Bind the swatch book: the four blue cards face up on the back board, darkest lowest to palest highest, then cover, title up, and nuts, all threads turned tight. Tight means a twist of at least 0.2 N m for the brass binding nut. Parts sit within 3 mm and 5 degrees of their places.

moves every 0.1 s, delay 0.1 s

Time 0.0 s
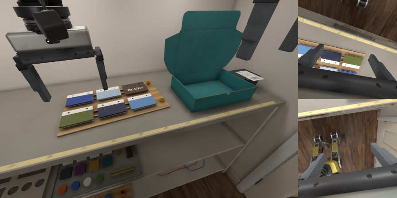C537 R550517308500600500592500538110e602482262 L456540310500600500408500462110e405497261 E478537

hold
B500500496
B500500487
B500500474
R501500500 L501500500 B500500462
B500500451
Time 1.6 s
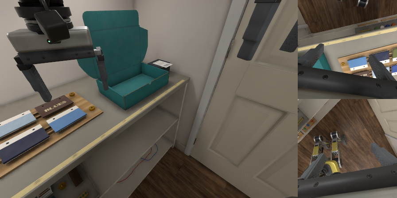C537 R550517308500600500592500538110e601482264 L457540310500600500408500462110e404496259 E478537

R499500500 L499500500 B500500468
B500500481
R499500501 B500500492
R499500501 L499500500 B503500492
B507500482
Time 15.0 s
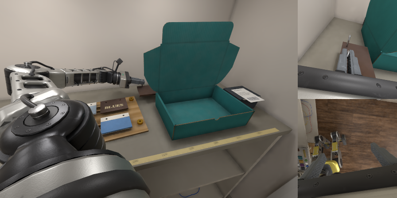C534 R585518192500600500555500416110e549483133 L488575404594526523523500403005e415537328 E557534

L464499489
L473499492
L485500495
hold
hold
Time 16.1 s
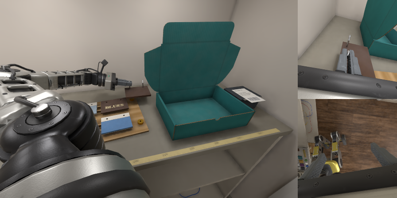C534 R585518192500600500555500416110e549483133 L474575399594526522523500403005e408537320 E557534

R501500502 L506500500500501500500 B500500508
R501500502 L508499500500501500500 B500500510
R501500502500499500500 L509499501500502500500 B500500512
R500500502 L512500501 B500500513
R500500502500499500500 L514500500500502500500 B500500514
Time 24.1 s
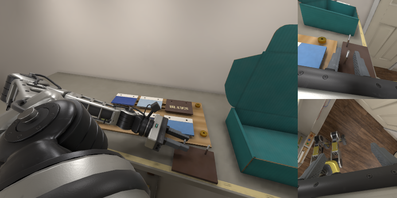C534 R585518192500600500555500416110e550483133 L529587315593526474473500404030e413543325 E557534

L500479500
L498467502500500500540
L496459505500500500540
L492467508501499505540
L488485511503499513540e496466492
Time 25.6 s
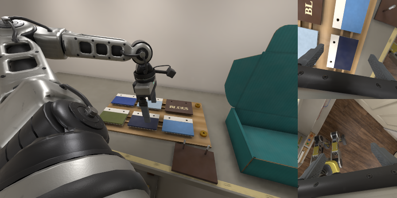C534 R585518192500600500555500416110e550483133 L498577345509600498480500402110e421513330 E557534

L493523505
L498514500
hold
L500501499
hold
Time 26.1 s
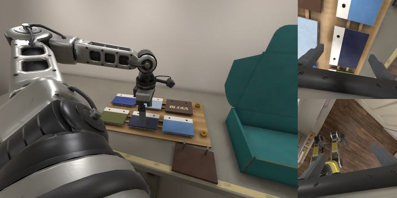C534 R585518192500600500555500416110e550483133 L495584348500600500480500402110e425516334 E557534

L499502500
L495509500
L492516500
L494518500
L498517500
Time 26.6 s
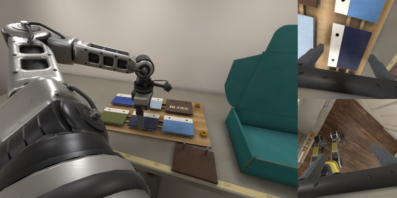C534 R585518192500600500555500416110e550483133 L492589348500600500480500402110e424515333 E557534

L500510500
hold
hold
L500500500500500500475
hold
hold
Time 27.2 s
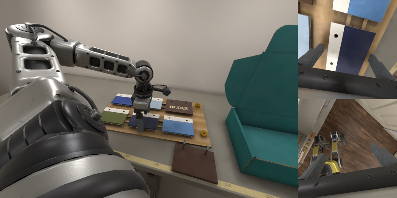C534 R585518192500600500555500416110e550483133 L492593348500600500480500402101e425516334 E557534

hold
hold
L500500500500500500495
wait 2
L500486500
L501472499
L508464495
L516464490
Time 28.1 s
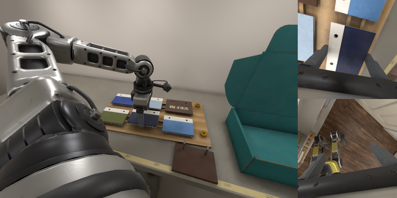C534 R585518192500600500555500416110e550483133 L492587348500600500480500402089e424514332 E557534

L521475488500501500500
L522489487500502500500
L522496486
L524498485499501500500e538577522
L530500482e552566518
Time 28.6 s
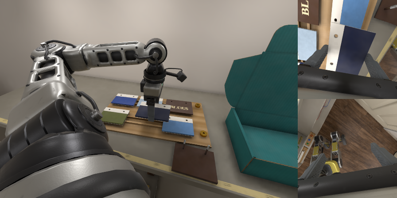C534 R585518192500600500555500416110e550483133 L503575341500600500478500402089e432531341 E557534

L536500478500501500500e558539514
L540499476501502500500e555516512
L541499475500502500500e552503509
L541500475500502500500e549498506
L541501474500502499500e548495502
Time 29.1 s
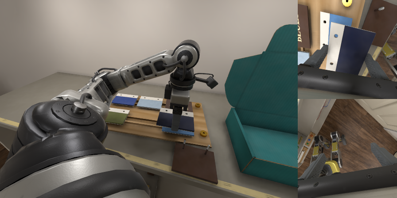C534 R585518192500600500555500416110e550483133 L523575329500600500476500403089e461551349 E557534

L541503475500502499500e544490500
L537507478500502499500e536487499
L523514486e519489499
L509518494e503496500
L502512499e496499501
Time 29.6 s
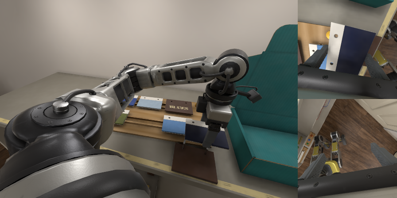C534 R585518192500600500555500416110e550483133 L542578317500600501473501404089e482546349 E557534

hold
hold
L499500498
L493501491e497497501
L486501482e495492502
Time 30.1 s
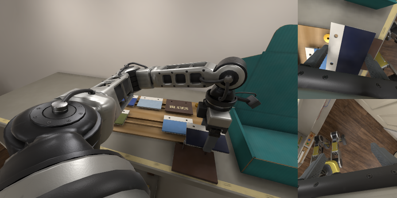C534 R585518192500600500555500416110e550483133 L543581317501600500473500404089e481546349 E557534

L483500478500501500500e497493501
L483500478499501501500
L486501482
L490503487
L495506492
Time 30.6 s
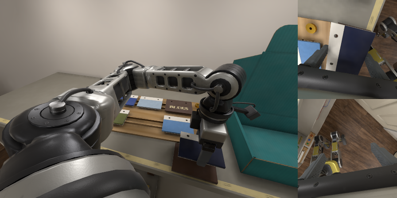C534 R585518192500600500555500416110e550483133 L534582306500600500472500404089e479544350 E557534

L498507497
L500505499
hold
hold
L500500500
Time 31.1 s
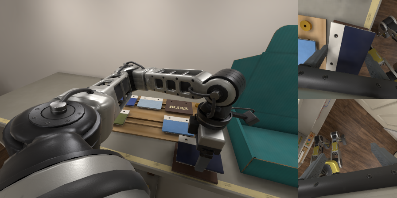C534 R585518192500600500555500416110e550483133 L533583304501600501472501404089e480544350 E557534

L500496500
L500496500
hold
hold
hold
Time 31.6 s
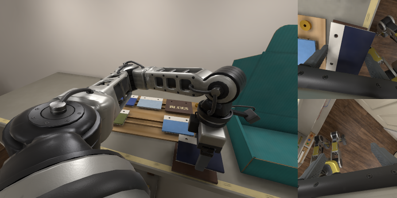C534 R585518192500600500555500416110e550483133 L533582304500600499472499404089e480544350 E557534

L501502500
L501504500
L501505500
L500505500
L500505500
hold
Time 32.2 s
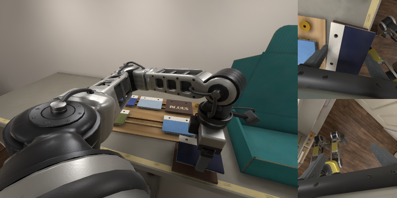C534 R585518192500600500555500416110e550483133 L534583304500600500472500404089e480545350 E557534

hold
L500500500
L500496500
L500496500
hold
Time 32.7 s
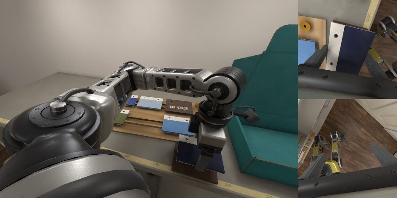C534 R585518192500600500555500416110e550483133 L533582304500600499472499404089e480544350 E557534

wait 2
L499501500
L498503501
L498505501
L499506500
hold
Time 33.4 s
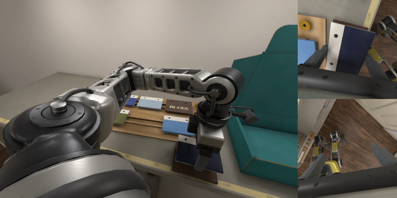C534 R585518192500600500555500416110e550483133 L533583305500600500472499404089e479545350 E557534

hold
L499500500
L499496500
L500496500
hold
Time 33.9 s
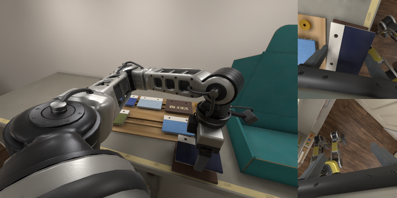C534 R585518192500600500555500416110e550483133 L533582304500600499472499404089e479544350 E557534

hold
hold
L501501500
L502504501
L501506501
L500505500
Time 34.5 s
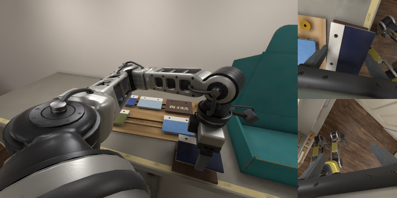C534 R585518192500600500555500416110e550483133 L533582305500600500472500404089e479545350 E557534

L500505500
hold
hold
L500500500
L500496500
